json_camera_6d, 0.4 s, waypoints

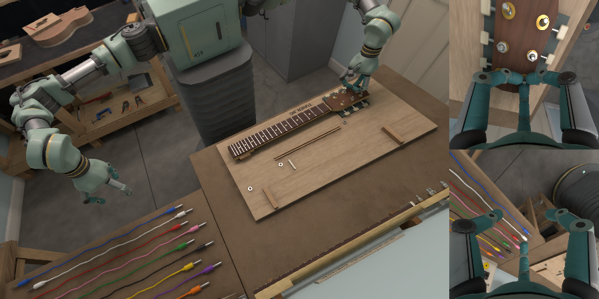R -346 126 672, 16 52 84, 69 -67 28, 80, tips 0 -48 147, 42 24 147, -42 24 147. L 522 -250 871, 9 59 80, -93 -23 27, 7, tips 0 12 132, 10 -5 133, -10 -6 132. Base. Camera 739, -16 -52 -84
{"right": {"position": [-0.346, 0.126, 0.672], "rotation": [-0.701, -0.537, 0.469, 0.694, -0.666, 0.276], "gripper": 0.080, "thumb": [0.000, -0.048, 0.147], "index": [0.042, 0.024, 0.147], "middle": [-0.042, 0.024, 0.147]}, "left": {"position": [0.522, -0.250, 0.871], "rotation": [-0.347, 0.773, -0.531, -0.934, -0.231, 0.274], "gripper": 0.007, "thumb": [0.000, 0.012, 0.132], "index": [0.010, -0.005, 0.133], "middle": [-0.010, -0.006, 0.132]}, "base": [0.000, 0.000, 0.000]}

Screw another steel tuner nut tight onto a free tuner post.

{"right": {"position": [-0.346, 0.126, 0.672], "rotation": [-0.701, -0.536, 0.469, 0.693, -0.666, 0.274], "gripper": 0.080, "thumb": [0.000, -0.048, 0.147], "index": [0.042, 0.024, 0.147], "middle": [-0.042, 0.024, 0.147]}, "left": {"position": [0.522, -0.249, 0.873], "rotation": [-0.764, 0.557, -0.326, -0.639, -0.583, 0.501], "gripper": 0.000, "thumb": [0.000, 0.005, 0.128], "index": [0.002, -0.001, 0.127], "middle": [-0.002, 0.000, 0.126]}, "base": [0.000, 0.000, 0.000]}
